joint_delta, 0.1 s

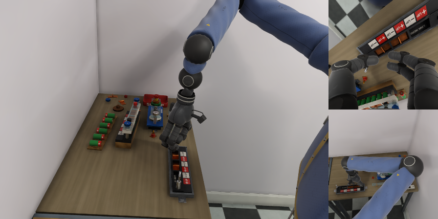R joints 111 25 -112 128 -68 2 108, 584 -27 66, 9 4 -100, 10 99 5, 20, tips 0 -22 158, 15 20 160, -15 20 160. Torso joints 591. Base. Camera 265 726 611, 40 -80 -45, -87 -48 8

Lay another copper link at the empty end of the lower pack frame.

R539515517490488559482501t500500500i500500500m500501501 B500500500
